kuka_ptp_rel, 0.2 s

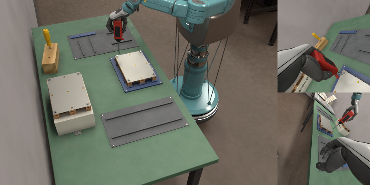R joints 86 73 -78 133 87 -56 2, 391 -199 124, 0 0 -100, 52 85 0, 26, tips 15 26 124, 24 67 126, 6 67 125. L joints 113 36 -97 83 87 -59 26, 621 152 213, 0 0 -100, -91 42 0, 36, tips 16 -21 124, 24 -72 125, 6 -72 125. Torso joints 291. Base. Camera 953 1384 1016, -24 -67 -70, -94 34 0

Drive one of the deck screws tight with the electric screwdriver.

R: PTP_REL {A1 0.02, A2 0.05, A3 0.01, A4 0.11, A5 -0.04, A6 -0.01, A7 0.08}
R: GRIP(26.8)
L: PTP_REL {A1 -0.09, A2 -0.20, A3 0.01, A4 -0.22, A5 -0.06, A6 0.07, A7 0.00}
L: GRIP(20.7)
L: SET_thumb({thumb_x -1.6, thumb_y -0.4, thumb_z 0.1})
L: SET_middle({middle_x 0.5, middle_y -0.5, middle_z 0.9})
